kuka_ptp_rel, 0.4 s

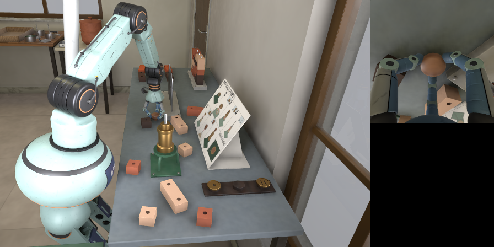R joints -59 47 97 -11 33 56, 250 460 25, 1 0 -100, 98 21 1, 38, tips 0 -25 145, 25 14 146, -24 14 146. Torso joints 292. Base. Camera 236 -897 728, 11 87 -48, 99 -11 4

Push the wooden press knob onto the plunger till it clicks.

PTP_REL {A1 -0.01, A2 -4.35, A3 1.95, A4 0.69, A5 2.34, A6 -0.81}
GRIP(23.3)
